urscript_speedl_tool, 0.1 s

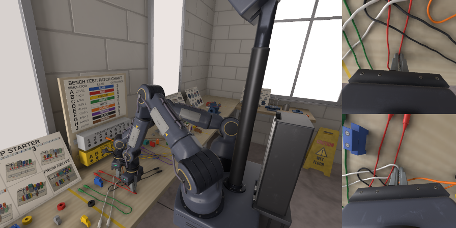R -285 666 820, -11 99 0, 6 0 100, 3. L -173 667 709, 0 100 0, 55 0 83, 3. Base. Camera 679, 1 32 95, 100 -4 0

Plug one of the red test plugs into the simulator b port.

speedl(in_tool([0.000, 0.000, 0.000, 0.00, 0.00, 0.00]), a=5) # right
rq_move(255) # right
speedl(in_tool([0.000, 0.000, 0.000, 0.00, 0.00, 0.00]), a=5) # left
rq_move(255) # left
set_base([0.000, 0.000, 0.00])
